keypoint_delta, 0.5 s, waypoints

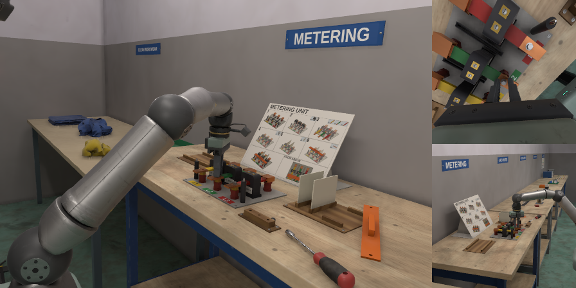R 20 319 1066, 0 100 0, -27 0 -96, 17. Base. Camera 385, 1 21 98, 100 -4 0

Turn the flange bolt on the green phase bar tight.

R501500501466499492532500505
